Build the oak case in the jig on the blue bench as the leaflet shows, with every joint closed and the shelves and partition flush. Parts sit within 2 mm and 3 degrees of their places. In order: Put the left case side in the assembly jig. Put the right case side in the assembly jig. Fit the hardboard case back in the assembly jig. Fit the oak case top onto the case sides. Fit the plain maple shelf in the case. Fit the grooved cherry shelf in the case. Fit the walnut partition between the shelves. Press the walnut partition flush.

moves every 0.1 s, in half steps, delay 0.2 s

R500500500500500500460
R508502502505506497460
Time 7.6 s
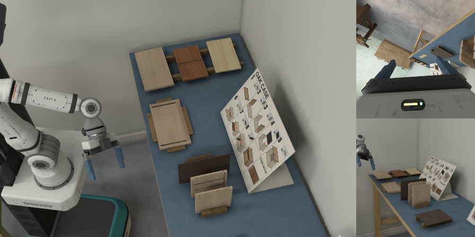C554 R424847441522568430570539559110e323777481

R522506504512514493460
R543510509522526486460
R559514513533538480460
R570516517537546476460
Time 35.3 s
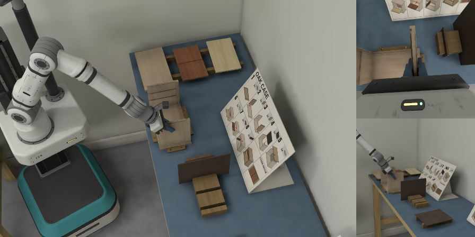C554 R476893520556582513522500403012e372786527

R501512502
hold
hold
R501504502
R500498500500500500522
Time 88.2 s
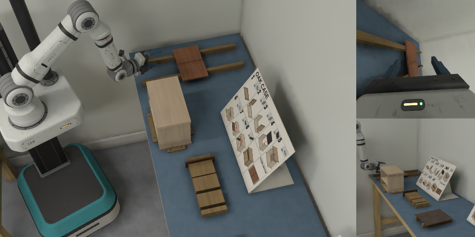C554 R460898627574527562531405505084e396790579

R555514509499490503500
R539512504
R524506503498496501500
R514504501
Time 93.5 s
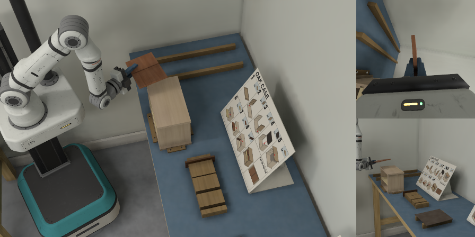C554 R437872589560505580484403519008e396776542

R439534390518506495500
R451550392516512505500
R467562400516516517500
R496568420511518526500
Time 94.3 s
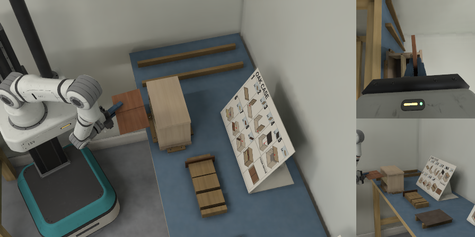C554 R422890550570497571495400501008e405803497

R513508500499502503500
hold
R502500499
hold
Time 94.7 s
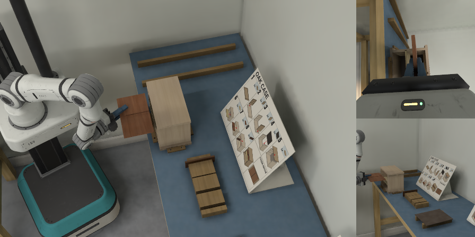C554 R426893549572501569500400501008e406803498

hold
R507498501
R513498500
R514498501
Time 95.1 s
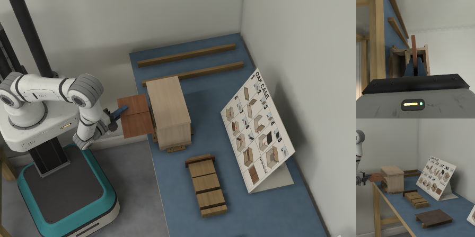C554 R426893549573501569500400500008e406803498

R510498501
R508498502
R508498502
R508500502
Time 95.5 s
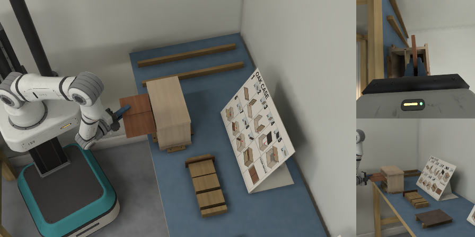C554 R429893549572501569500400500008e406802500

R508500502
R505500502
hold
R500498500
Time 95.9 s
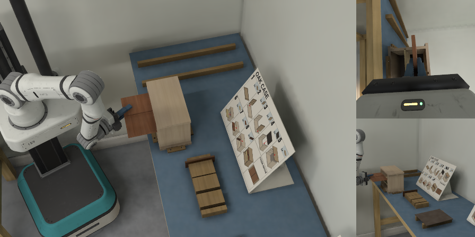C554 R430893550573500569500400500008e407802501

hold
R503498501
R521498505
R542498511
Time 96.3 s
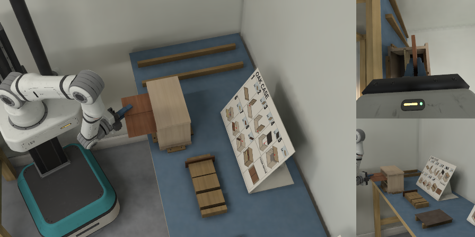C554 R431893550573501569501400500008e407802502

R562500514
R569500518
R570500517
R570498517
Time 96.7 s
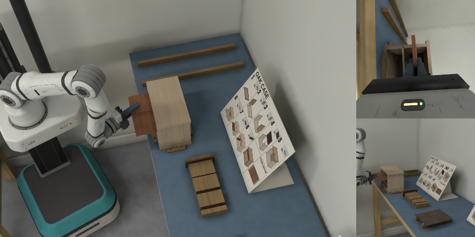C554 R440893552572501569500400500008e408800507

R567498514
R558498514
R544498510
R531498506
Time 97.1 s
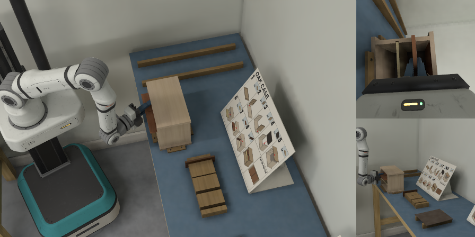C554 R454893555572501569500400500008e410800514

R521498505
R514498501
R507498501
hold
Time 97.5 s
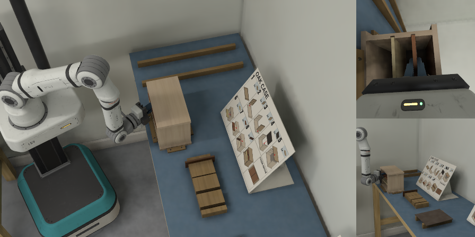C554 R460893557573501569501400500008e411800517

hold
hold
R502500499500500500516
hold
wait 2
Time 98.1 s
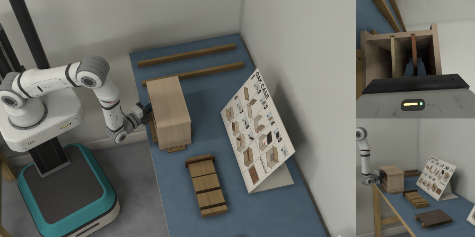C554 R460893557573501569501400500008e411800518

R498500501
hold
hold
hold
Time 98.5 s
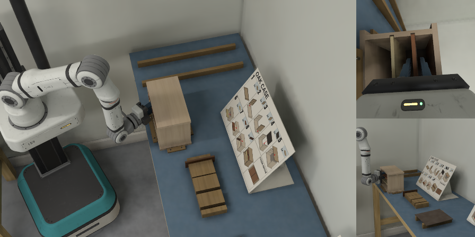C554 R460893556573501569501400500024e411800518

R486500487
R472500474
R461500462
R457498457500502500504
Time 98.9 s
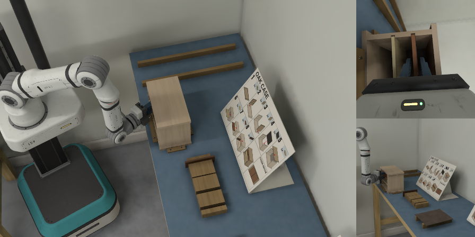C554 R460893556573501569501400500024e411800517

R458496452500506504500
R462494446501512511500
R470490432504526520500
R479486418507540530500
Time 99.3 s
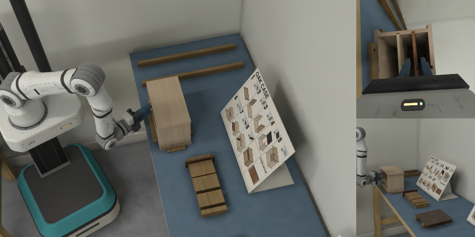C554 R451893547574502567502400500028e408799508

R489484417509548534500
R500484423508550536500
R510486429508550536500
R514486433511552537500
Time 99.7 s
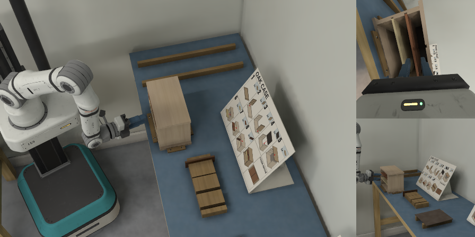C554 R446890530588516544522403491028e399789502

R518488436513552536500
R521488439513552536500
R525490441514550535500
R529490444515550537500
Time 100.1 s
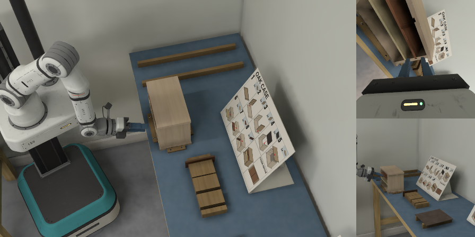C554 R449888516592537514540412473028e390775509

R535492447518550538500
R539494450520548537500
R544500451523546538500
R550504450524546537500
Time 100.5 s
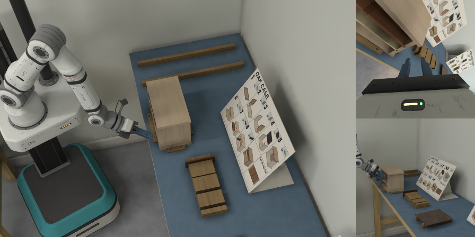C554 R454887506582556492546426452028e380764519

R555508459531542536500
R560514468537538535500
R571528467542538536500
R580544468546538534500
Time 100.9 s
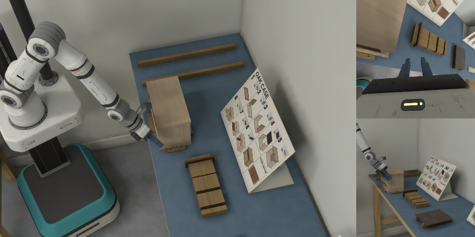C554 R465888496558580483542453423028e380763521

R579558478545530528500
R569562488538522520500
R550550496526514511500
R533534498516508505500
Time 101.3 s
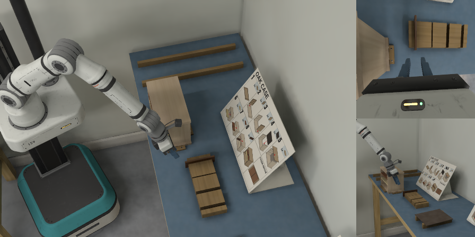C554 R481897490536593498528488405028e393776514

R518520499510504501500
R509512500
R504506500502500499500
hold
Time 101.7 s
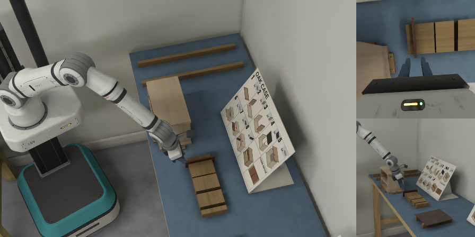C554 R487904490533594508523500403028e401787509

hold
hold
R505514502
R509526504501500502500
R512536505
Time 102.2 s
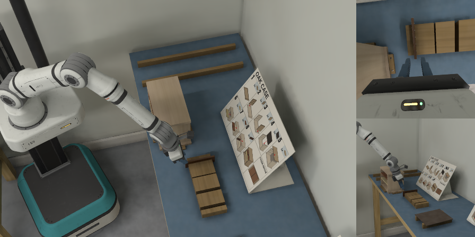C554 R487904490533594508523500403028e401788509

R511534503
R510528501
R508520502
R505514502
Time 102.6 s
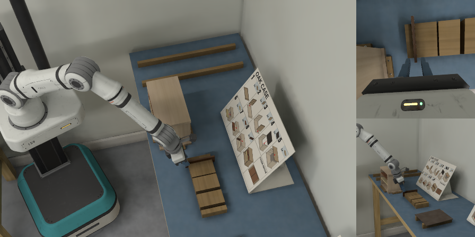C554 R489911491532594508523501403028e405793509

R504508503
R501504502
hold
R500500500502500499472
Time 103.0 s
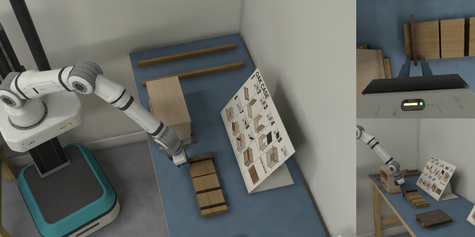C554 R491914491532594508523501403028e406796508

hold
R500500500500500500500
hold
hold
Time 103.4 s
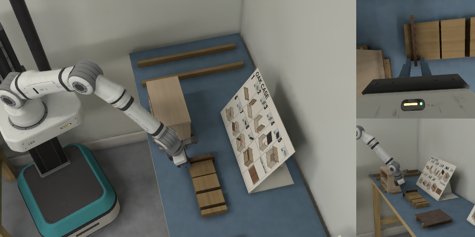C554 R491914491533594509523501403025e406796508

hold
hold
hold
R500478500
R497458499
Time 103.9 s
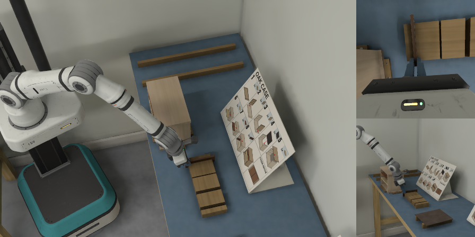C554 R491914491533594509523501403007e406796508

R494440501
R486436503499502498500
R470424507500502496500
R449414511499504494500
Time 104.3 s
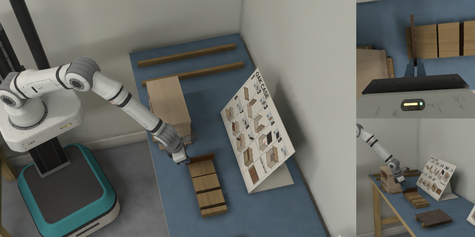C554 R490907491533594508523501403007e404792509

R429410516498504492500
R419416519497506490500
R411424521498506492500
R406430523498506492500
